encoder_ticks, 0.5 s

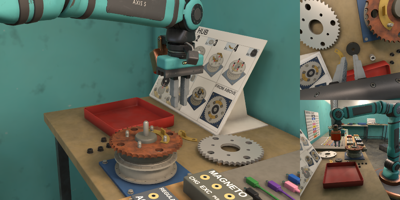R joints -23 6 94 0 80 -67, 671 257 128, 0 0 -100, -100 0 0, 16. Base. Camera 180 -513 438, 44 84 -32, 89 -46 0
1788,2119,3115,2048,2953,1284,16,0,0,2048

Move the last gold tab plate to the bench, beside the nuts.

1837,1997,3263,2048,2930,1236,16,0,0,2048
